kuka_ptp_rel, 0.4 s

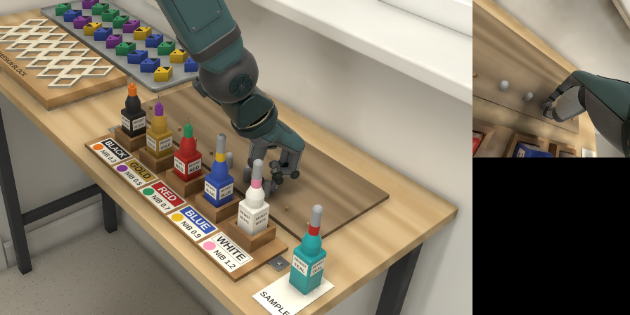R joints 6 66 86 -2 0, 672 -52 28, -12 1 -99, 99 -11 -12, 3, tips 15 33 125, 16 57 126, 6 44 74. Torso joints 757. Camera 206 -633 606, 46 67 -58, 84 -53 6

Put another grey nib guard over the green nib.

PTP_REL {A1 -0.74, A2 -6.41, A3 6.65, A4 -1.00, A5 -0.12}
GRIP(0.0)
SET_thumb({thumb_x 0.4, thumb_y 5.3, thumb_z -1.5})
SET_index({index_x 0.4, index_y -4.1, index_z -1.3})
SET_middle({middle_x 0.2, middle_y 0.2, middle_z -4.9})
